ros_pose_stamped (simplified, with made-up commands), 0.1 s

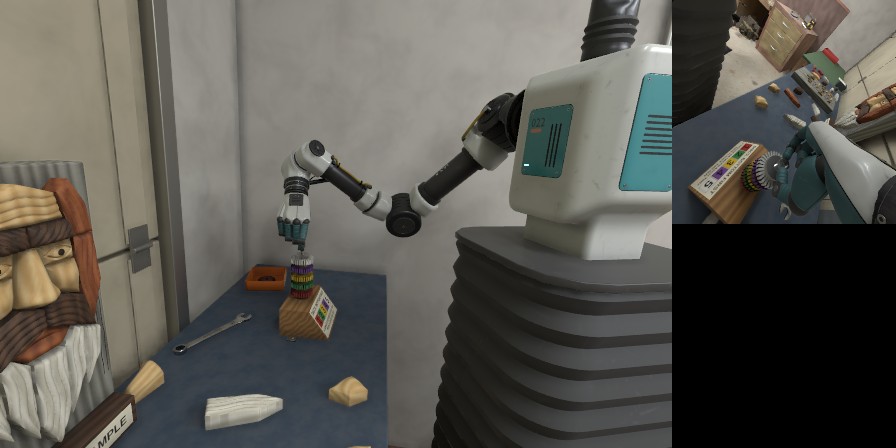R 446 -285 1030, -1 1 -100, 10 100 1, 5, tips 17 33 106, 18 60 108, 7 45 63, -10 43 56, -22 42 51. Base. Camera 494 480 1275, -17 -96 -23, -99 16 4
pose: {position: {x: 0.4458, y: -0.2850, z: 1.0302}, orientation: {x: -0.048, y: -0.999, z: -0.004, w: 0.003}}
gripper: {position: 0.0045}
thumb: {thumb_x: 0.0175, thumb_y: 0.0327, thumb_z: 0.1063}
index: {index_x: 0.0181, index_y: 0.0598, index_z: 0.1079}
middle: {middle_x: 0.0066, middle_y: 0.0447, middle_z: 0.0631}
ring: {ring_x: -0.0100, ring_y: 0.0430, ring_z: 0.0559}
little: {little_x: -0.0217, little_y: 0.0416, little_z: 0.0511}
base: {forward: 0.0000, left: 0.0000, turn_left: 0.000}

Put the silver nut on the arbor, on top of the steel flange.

pose: {position: {x: 0.4464, y: -0.2850, z: 1.0275}, orientation: {x: -0.048, y: -0.999, z: 0.002, w: 0.002}}
gripper: {position: 0.0000}
thumb: {thumb_x: 0.0178, thumb_y: 0.0391, thumb_z: 0.1035}
index: {index_x: 0.0192, index_y: 0.0531, index_z: 0.1047}
middle: {middle_x: 0.0066, middle_y: 0.0443, middle_z: 0.0631}
ring: {ring_x: -0.0104, ring_y: 0.0425, ring_z: 0.0561}
little: {little_x: -0.0213, little_y: 0.0413, little_z: 0.0517}
base: {forward: 0.0000, left: 0.0001, turn_left: 0.000}
